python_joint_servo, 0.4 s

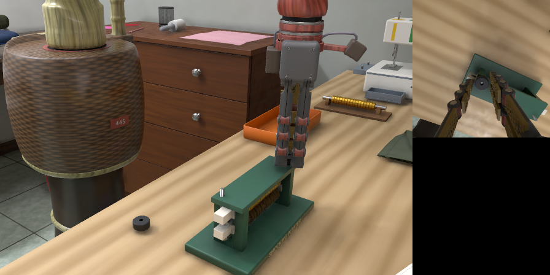R joints 6 43 21 62 0 54 142, 763 -77 118, 0 0 -100, 53 -85 0, 35. Torso joints 250. Camera 1055 -620 383, -61 70 -38, 75 66 1
arm.servo_j([0.106, 0.747, 0.366, 1.079, 0.003, 0.947, 2.474])
arm.gripper.move(0.035)
torso.move(0.250)

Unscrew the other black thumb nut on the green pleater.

arm.servo_j([0.107, 0.750, 0.366, 1.076, 0.005, 0.949, 2.874])
arm.gripper.move(0.021)
